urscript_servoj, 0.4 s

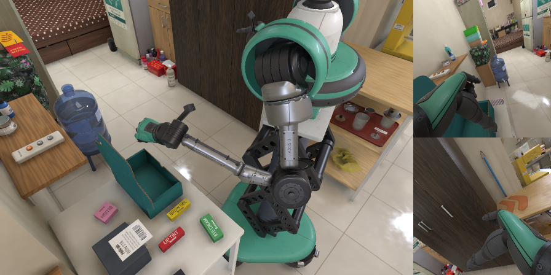R joints -19 -4 5 133 108 70 -42, 361 -435 278, 80 -54 -27, -53 -84 9, 96, tips 15 -12 123, 21 106 124, 4 106 125, -13 107 122, -28 104 102. L joints -27 17 26 131 51 -56 -6, 380 305 172, 29 -29 -91, -96 -2 -29, 72, tips 15 12 123, 15 -106 124, 6 -44 75, -10 -40 66, -21 -39 60. Torso joints 367. Base. Camera -110 765 811, 36 -60 -71, -86 -50 -2
servoj([-0.3241, -0.0680, 0.0919, 2.3226, 1.8768, 1.2284, -0.7348]) # right
rq_move(0) # right
set_thumb([0.015, -0.012, 0.123]) # right
set_index([0.021, 0.106, 0.124]) # right
set_middle([0.004, 0.106, 0.125]) # right
set_ring([-0.013, 0.107, 0.122]) # right
set_little([-0.028, 0.104, 0.102]) # right
servoj([-0.4712, 0.3030, 0.4504, 2.2857, 0.8822, -0.9772, -0.1051]) # left
rq_move(64) # left
set_thumb([0.015, 0.012, 0.123]) # left
set_index([0.015, -0.106, 0.124]) # left
set_middle([0.006, -0.044, 0.075]) # left
set_ring([-0.010, -0.040, 0.066]) # left
set_little([-0.021, -0.039, 0.060]) # left
set_torso([0.367])
set_base([0.000, 0.000, 0.0000])

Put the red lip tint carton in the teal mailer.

servoj([-0.4923, 0.3019, 0.6684, 2.3245, 1.0401, -1.3746, -0.5121]) # left
set_index([0.016, -0.106, 0.124]) # left
set_middle([0.006, -0.043, 0.075]) # left
set_base([0.000, 0.000, -0.0005])
